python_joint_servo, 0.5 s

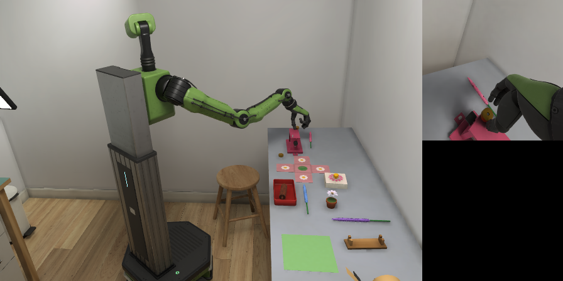R joints 49 21 57 -74 23, 690 -410 103, -1 0 -100, 82 -58 -1, 36, tips 7 19 124, 24 69 125, 6 70 125, -10 40 66. Torso joints 681. Base. Camera -820 -1333 872, 61 66 -43, 71 -70 -6
arm.servo_j([0.860, 0.375, 0.990, -1.289, 0.400])
arm.gripper.move(0.036)
arm.move_thumb(0.007, 0.019, 0.124)
arm.move_index(0.024, 0.069, 0.125)
arm.move_middle(0.006, 0.070, 0.125)
arm.move_ring(-0.010, 0.040, 0.066)
torso.move(0.681)
base.move(0.000, 0.000, 0.000)

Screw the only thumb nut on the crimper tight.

arm.servo_j([0.839, 0.339, 1.054, -1.296, 0.188])
arm.gripper.move(0.027)
arm.move_thumb(0.018, 0.028, 0.124)
arm.move_index(0.024, 0.070, 0.125)
arm.move_ring(-0.010, 0.040, 0.065)
base.move(0.000, 0.000, 0.003)
